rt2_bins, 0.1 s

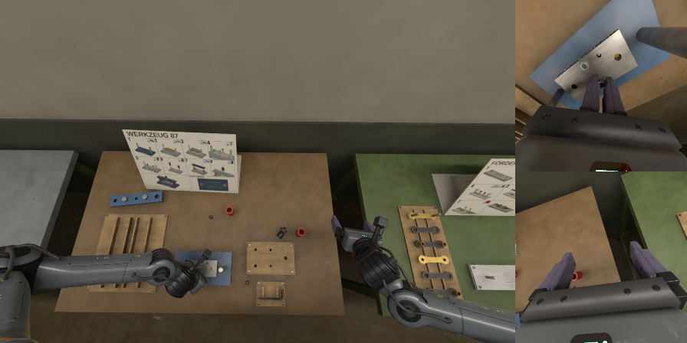R 311 -301 236, 62 -10 -78, -15 -99 0, 94. L 148 219 58, 0 0 -100, -73 -68 0, 12. Base. Head 0 69. Camera 216 0 951, 36 0 -93, 0 -100 0

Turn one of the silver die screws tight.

0 128 128 128 128 128 128 0 128 128 128 128 128 89 255 128 128 128 128 128
